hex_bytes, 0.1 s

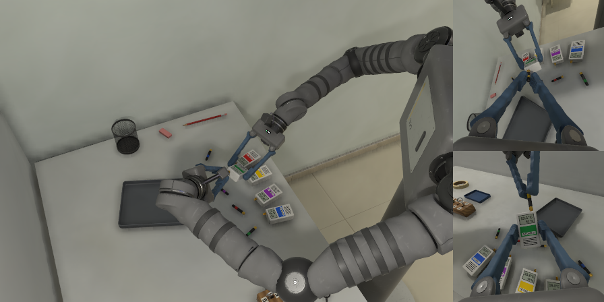R 39 1034 805, -64 42 -64, -75 -19 63, 44. L -15 986 745, 42 58 69, 31 63 -71, 7. Camera 1170, 0 76 65, 100 0 0

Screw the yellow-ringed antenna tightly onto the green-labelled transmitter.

800800800800800800B78800800800800800800C2C
